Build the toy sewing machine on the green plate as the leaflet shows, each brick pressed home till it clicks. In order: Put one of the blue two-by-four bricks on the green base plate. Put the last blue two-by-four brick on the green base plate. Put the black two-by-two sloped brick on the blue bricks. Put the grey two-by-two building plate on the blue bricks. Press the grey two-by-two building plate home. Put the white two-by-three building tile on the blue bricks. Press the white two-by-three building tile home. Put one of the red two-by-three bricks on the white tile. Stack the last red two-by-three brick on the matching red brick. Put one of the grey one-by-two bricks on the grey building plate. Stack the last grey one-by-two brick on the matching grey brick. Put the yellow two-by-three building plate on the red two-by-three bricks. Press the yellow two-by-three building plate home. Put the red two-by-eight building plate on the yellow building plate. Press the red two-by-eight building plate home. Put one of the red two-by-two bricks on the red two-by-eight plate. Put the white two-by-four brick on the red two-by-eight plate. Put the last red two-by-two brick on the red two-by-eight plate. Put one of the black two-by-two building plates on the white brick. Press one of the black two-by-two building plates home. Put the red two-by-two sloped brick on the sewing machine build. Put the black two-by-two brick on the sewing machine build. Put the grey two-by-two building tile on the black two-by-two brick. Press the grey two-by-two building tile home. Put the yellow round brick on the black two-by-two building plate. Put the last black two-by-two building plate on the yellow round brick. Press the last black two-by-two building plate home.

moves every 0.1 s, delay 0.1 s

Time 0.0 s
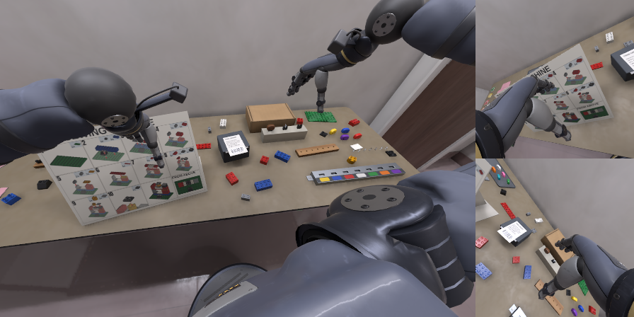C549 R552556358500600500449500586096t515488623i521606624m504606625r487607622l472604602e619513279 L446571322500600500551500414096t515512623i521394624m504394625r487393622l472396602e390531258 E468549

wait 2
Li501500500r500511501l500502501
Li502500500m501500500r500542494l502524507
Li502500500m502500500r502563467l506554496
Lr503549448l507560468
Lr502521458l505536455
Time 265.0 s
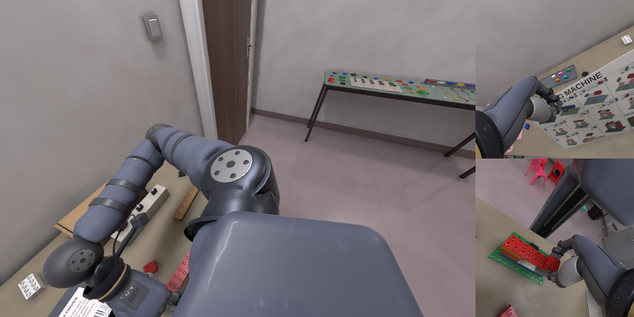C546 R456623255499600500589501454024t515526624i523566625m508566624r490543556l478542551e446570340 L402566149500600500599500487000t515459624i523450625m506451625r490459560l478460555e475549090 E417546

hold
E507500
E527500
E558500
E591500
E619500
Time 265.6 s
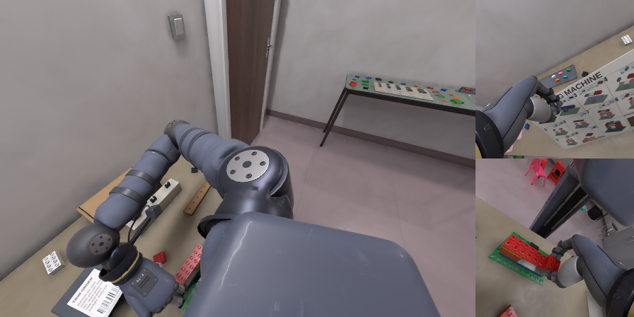C546 R459623259499600500584500445024t515526624i523566625m508566624r490543556l478542551e458571345 L395566159500600500597500477000t515459624i523450625m506451625r490459560l478460555e462549093 E423546

E639500
E648500
E645500
E631500
E606500
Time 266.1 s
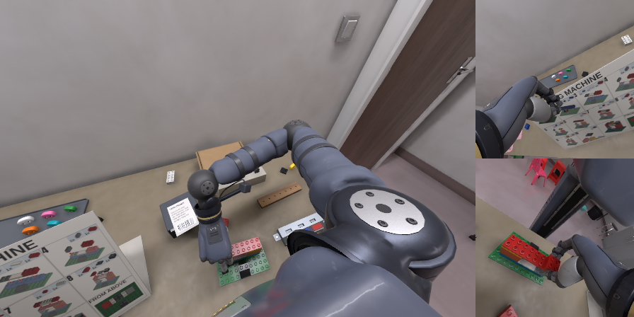C546 R495623278499600500520500402024t515526624i523566625m508566624r490543556l478542551e555571340 L378566255500600500552500414000t515459624i523450625m506451625r490459560l478460555e378549161 E468546

E573500
hold
hold
hold
hold
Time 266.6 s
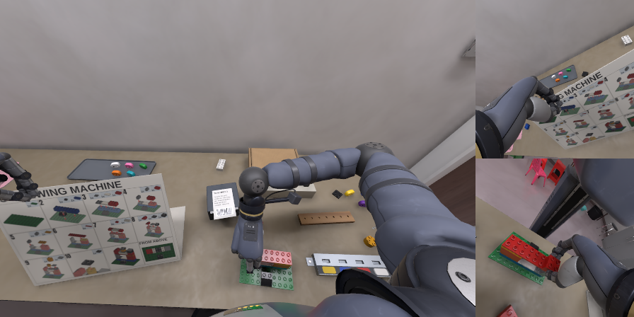C546 R511623277500600501488500401024t515526624i523566625m508566624r490543556l478542551e588570317 L393566292500600500522500402000t515459624i523450625m506451625r490459560l478460555e363549203 E487546

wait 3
R501505500
R501500500t503533487i499484495m498485495
R500500500t501512497i500494498m499495498
Rt500499500i500501500m500500499
Rt500498500i499502500m501502500
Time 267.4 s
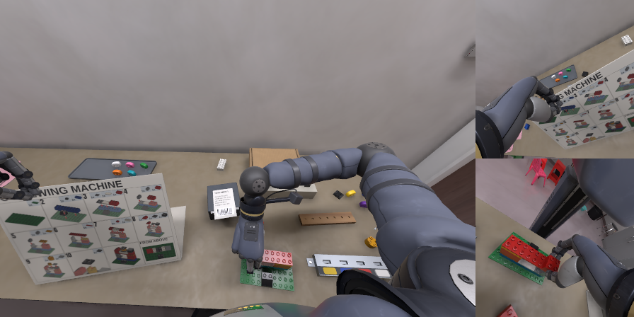C546 R511622277500600500487500401026t515526624i524567625m507567625r490543556l478542551e588570316 L394566292500600500522500402000t515459624i523450625m506451625r490459560l478460555e363549203 E487546

Rt500497500i499503500m501503500
Rt500497500i499504500m501504500
Rt500494499i500506500m499506500r500498503l501498503
Rt500496500i501503500m499503501l500499503
R500497500t500496500i501504500m499504501r500498506l500498505
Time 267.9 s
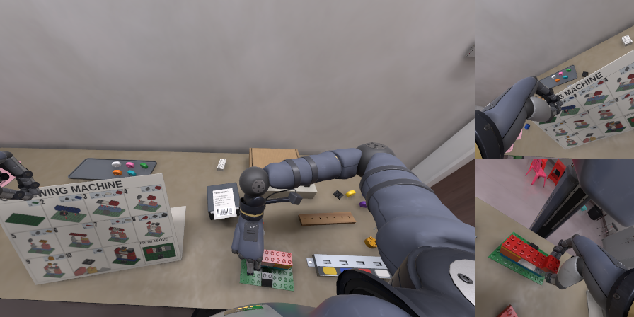C546 R511623277500600500487500401037t515520624i523572625m508572624r490543557l478541552e588570316 L394566292500600500522500402000t515459624i523450625m506451625r490459560l478460555e363549203 E487546

R500484502500502500500t500497500i500504500m499504500r500500504l500499503
R499471506500505500500t500498500i500503500m499503500r500500503e503481503
R494470519500510500500r500500502l501500502
R490478533500516500500r500500502
R488487542500519500500r500500502
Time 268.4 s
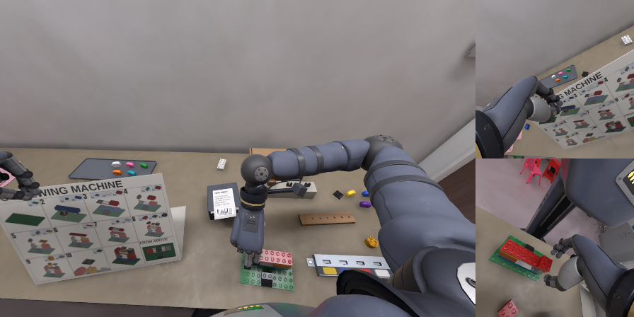C546 R510613281500600501479501402046t515516624i523577625m506577625r490541563l478539557e589564317 L394566292500600500522500402000t515459624i523450625m506451625r490459560l478460555e363549203 E487546

R487494545500519500500r500500502l500500502
R486498545500519500500
R486500545500519500500r500499501e497495502
R486500545500519500500
R486500546501519500500
